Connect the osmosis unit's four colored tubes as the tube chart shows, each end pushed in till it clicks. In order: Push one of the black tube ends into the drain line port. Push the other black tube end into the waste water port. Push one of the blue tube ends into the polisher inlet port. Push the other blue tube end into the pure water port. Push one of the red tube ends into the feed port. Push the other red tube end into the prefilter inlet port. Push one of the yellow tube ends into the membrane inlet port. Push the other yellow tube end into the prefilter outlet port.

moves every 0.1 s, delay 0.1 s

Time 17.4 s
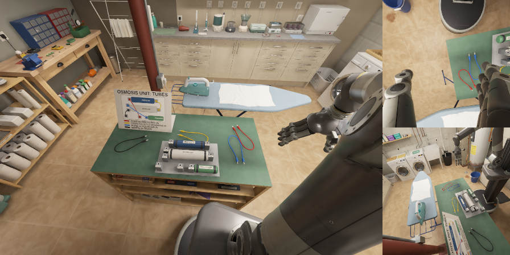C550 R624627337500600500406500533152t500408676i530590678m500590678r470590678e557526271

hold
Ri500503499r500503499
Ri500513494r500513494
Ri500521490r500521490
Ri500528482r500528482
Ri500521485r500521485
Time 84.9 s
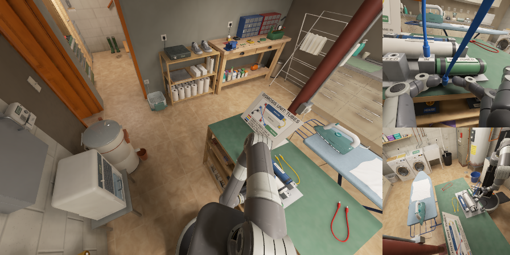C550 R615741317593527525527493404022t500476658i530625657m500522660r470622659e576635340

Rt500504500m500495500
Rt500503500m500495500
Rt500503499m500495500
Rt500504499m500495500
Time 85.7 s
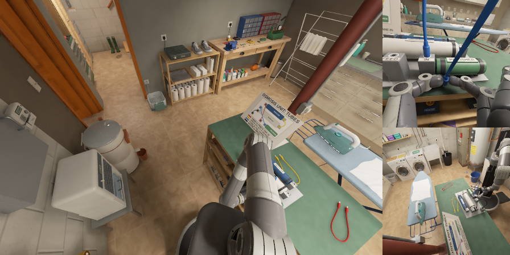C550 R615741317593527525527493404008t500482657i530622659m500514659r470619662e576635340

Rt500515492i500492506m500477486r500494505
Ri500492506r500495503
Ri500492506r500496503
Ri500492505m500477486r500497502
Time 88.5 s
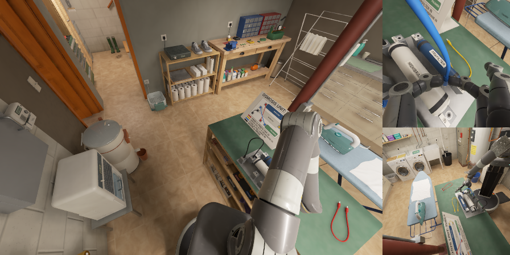C550 R653719335531568566595485471007t500483657i530596676m500513659r470601674e592590329

R497495527501482502500
R496495527502482502500
R493495528503482503500
R491496527504482503500e508507498
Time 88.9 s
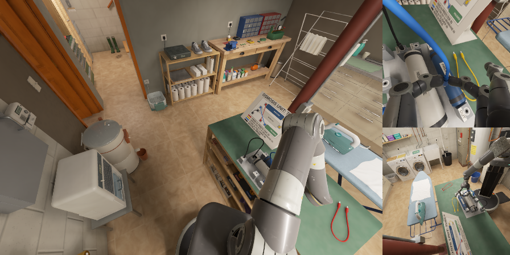C550 R651717348509567573599489498007t500483657i530596676m500513659r470601674e594591328

R489496527504482503500e506507499
R487496526504483503500e507508498
R486495526505483504500e508508497
R484494525505483504500e508507497
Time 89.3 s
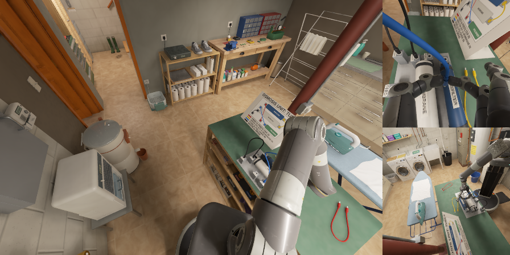C550 R645715360485563576597493524007t500483657i530596676m500513659r470601674e597594327

R483494525504483504500e507508498
R481495525504483505500e506510499
R479496524504483505500
R480495523505483505500
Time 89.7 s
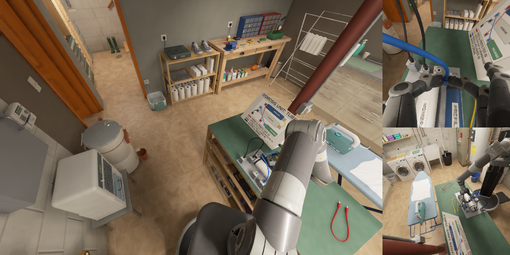C550 R637713371461556573587497549007t500483657i530596676m500513659r470601674e600598326

R480497521504485505500
R482500519503487504500
R484507516503489504500
R488514512502492504500
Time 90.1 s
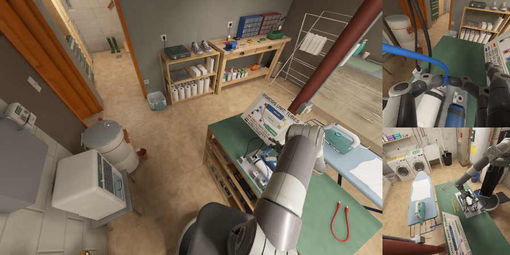C550 R628712380442549565574499567007t500483657i530596676m500513659r470601674e603603326

R494518507501495502500
R497519503e502520501
R499513501e499513502
hold
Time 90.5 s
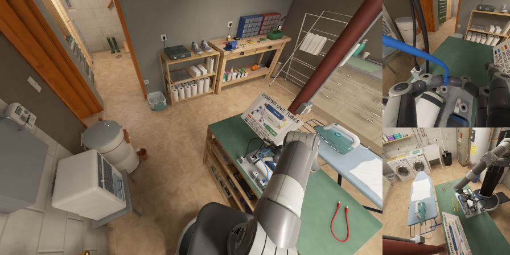C550 R625720382436546561569500572007t500483657i530596676m500513659r470601674e605613325

hold
hold
R499505499500500498500
R499510499501500497500
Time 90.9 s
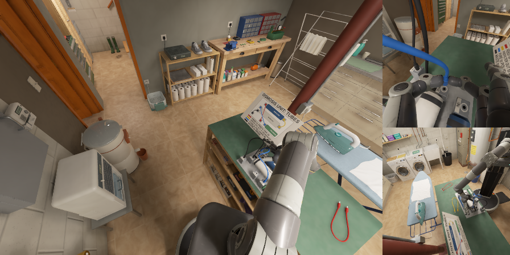C550 R625720382437547562570500572007t500483657i530596676m500513659r470601674e605614326

R499510499
R500507500
R500505500
R500504500
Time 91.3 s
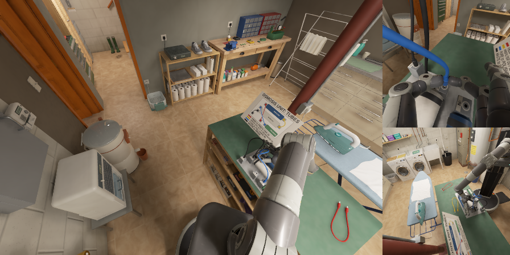C550 R625724382438548562569497572007t500483657i530596676m500513659r470601674e604617326

R500504500
R500504500
R500504500
R500504500
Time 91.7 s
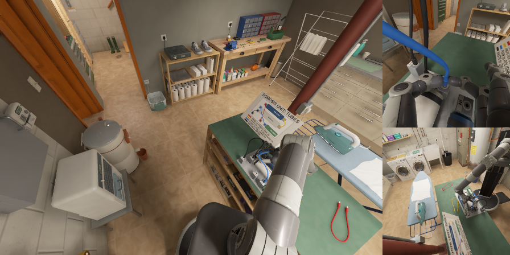C550 R625726382438548562569497572007t500483657i530596676m500513659r470601674e605618326

hold
hold
hold
R500504500
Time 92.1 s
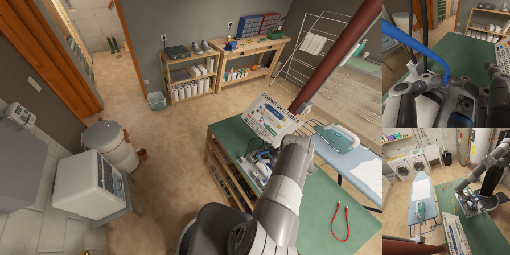C549 R625727382438548562569497572007t500483657i530596676m500513659r470601674e605619326

R500507500
R500509500i500499500m500476485
R500509500
R500510500
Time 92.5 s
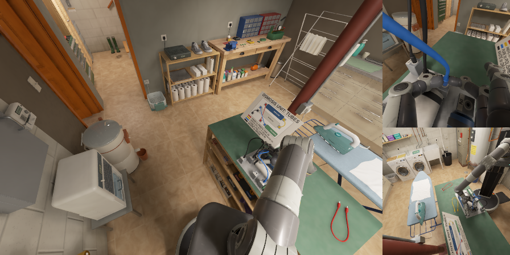C549 R625728383438548562569497572006t500483657i530595676m500513658r470601674e605620326

R500511500
hold
hold
R500505500t500507496m500487494r500503498
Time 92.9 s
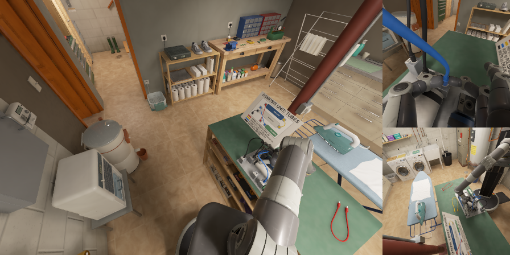C549 R625729383438548562569497572006t500483656i530595676m500513658r470601674e606622326

R501502499t500500501m500499500r500501500
R504498495t500498500m500501500
R509495491499500499500t500498500m500502500
R515489486497501497500t500497499m500503499
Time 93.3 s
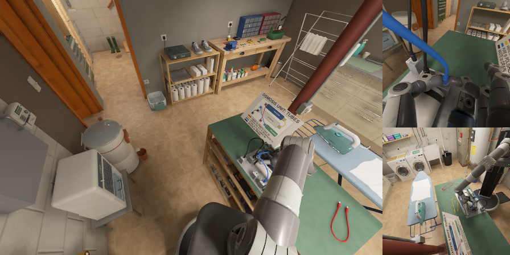C550 R626729381438548562570497572009t500481657i530595676m500514659r470601674e606621325

R519484483496502496500t500495500i500508496m500507500r500507496e497481501
R522480482494501494500i500518490m500507501r500513491e493480504
R523479483492499492500t500496501i500520488r500511492e491479505
R518482486492494491500i500519488m500503501r500515489e492482504
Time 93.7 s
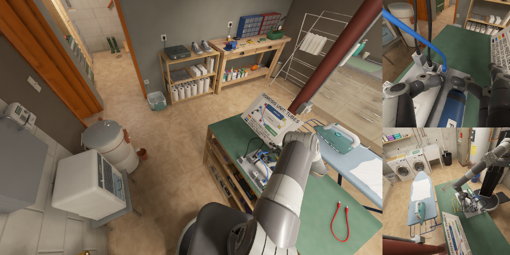C550 R635722373443558559571497571019t500477657i530606671m500520659r470609669e605614326

R512488488493489492500i500514490m500502501r500512491e495493503
R507493490494485493500i500509493r500510492
R504496493495484494500i500504496
R502497493496483494500r500503497
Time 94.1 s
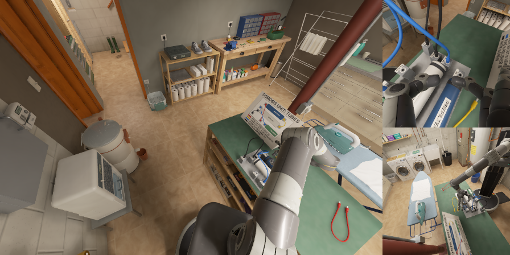C550 R640717368442569543557497582023t500475658i530623659m500522660r470623659e602609327

R502498493496483494500i500502498
R501498494497483494500i500503497
R500499494498483494500i500503497r500503497
R500499494498483494500i500505496
